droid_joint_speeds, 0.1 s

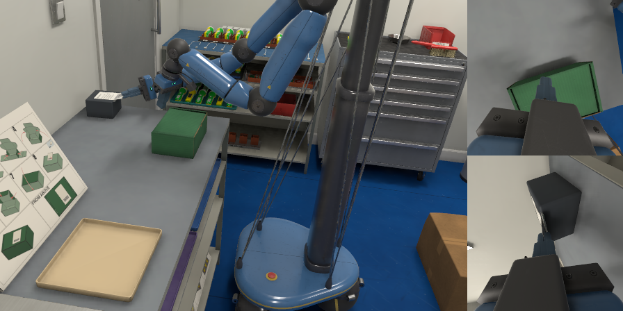R joints 2 31 37 103 -30 -16, 768 -128 85, 86 46 -22, -25 -1 -97, 0. L joints -12 14 105 6 -100 -16, 558 90 153, 30 -17 -94, -50 -86 -1, 0. Torso joints 737. Base. Camera 197 1496 744, 6 -88 -48, -99 -10 7

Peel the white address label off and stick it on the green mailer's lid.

[-0.01, -0.17, 0.57, -0.88, 0.07, 1.01, 1.00, 0.00, -0.01, 0.03, 0.00, -0.01, 0.00, 1.00, 0.001, 0.000, 0.000, 0.00]
